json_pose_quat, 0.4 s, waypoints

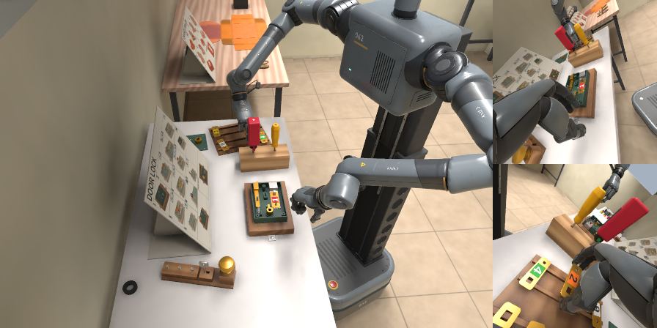R 352 -357 64, 1 0 -100, 23 97 0, 70, tips 17 4 123, 28 90 124, 6 91 124, -13 41 62. L 425 165 144, 1 0 -100, -19 98 0, 34, tips 17 -22 124, 26 -72 124, 6 -72 125, -13 -40 66. Base. Camera 905 698 1005, -33 -65 -69, -89 47 -1
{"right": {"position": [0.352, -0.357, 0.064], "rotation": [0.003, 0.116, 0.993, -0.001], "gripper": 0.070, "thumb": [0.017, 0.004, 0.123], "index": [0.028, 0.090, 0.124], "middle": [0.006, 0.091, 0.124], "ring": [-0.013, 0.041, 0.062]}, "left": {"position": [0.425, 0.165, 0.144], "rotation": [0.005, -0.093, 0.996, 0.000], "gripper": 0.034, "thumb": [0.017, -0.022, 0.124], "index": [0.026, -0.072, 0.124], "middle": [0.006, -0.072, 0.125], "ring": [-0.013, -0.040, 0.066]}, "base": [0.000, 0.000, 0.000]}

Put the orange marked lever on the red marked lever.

{"right": {"position": [0.433, -0.335, 0.121], "rotation": [-0.006, 0.152, 0.988, 0.004], "gripper": 0.056, "thumb": [0.017, 0.008, 0.123], "index": [0.028, 0.089, 0.125], "middle": [0.006, 0.088, 0.124]}, "left": {"position": [0.426, 0.165, 0.144], "index": [0.026, -0.071, 0.124]}}
